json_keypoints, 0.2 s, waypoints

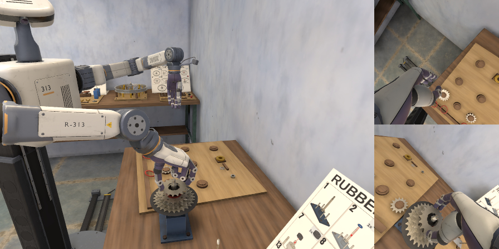R 592 -162 155, 0 1 -100, 82 58 1, 57, tips 15 12 125, 24 83 126, 7 86 125, -10 43 56, -22 42 51. L 470 363 239, 12 -67 -74, 13 -73 68, 31, tips 24 -57 117, 21 -103 125, 4 -103 125, -12 -104 122, -28 -102 103. Base. Camera 734 -654 526, -19 91 -36, 98 21 0
{"right": {"points": [592.1, -163.2, 275.5, 560.8, -184.4, 155.2, 624.0, -139.7, 155.8], "thumb": [14.9, 12.4, 124.5], "index": [23.8, 83.3, 125.6], "middle": [6.9, 86.3, 125.5], "ring": [-9.7, 42.7, 55.9], "little": [-21.6, 41.9, 50.6]}, "left": {"points": [455.9, 442.7, 327.7, 473.0, 344.1, 256.7, 466.5, 381.4, 222.0], "thumb": [23.8, -57.0, 116.8], "index": [21.2, -103.3, 125.0], "middle": [4.2, -103.3, 125.3], "ring": [-12.5, -103.7, 121.8], "little": [-27.7, -102.3, 103.4]}, "base": [0.0, 0.0, 0.000]}

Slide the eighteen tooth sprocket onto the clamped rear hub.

{"right": {"points": [592.4, -161.9, 272.2, 567.1, -178.9, 151.9, 618.3, -142.7, 152.4], "thumb": [16.1, 28.1, 122.4], "index": [23.5, 78.3, 125.4], "middle": [6.5, 76.0, 123.5], "ring": [-9.8, 42.9, 55.8], "little": [-21.0, 41.1, 51.0]}, "left": {"points": [455.9, 442.8, 327.5, 473.0, 344.4, 256.3, 466.6, 381.2, 221.9], "thumb": [23.8, -57.0, 116.7], "index": [21.1, -103.2, 125.4], "middle": [4.1, -103.7, 125.6], "little": [-28.1, -102.4, 103.6]}, "base": [0.0, 0.1, 0.000]}
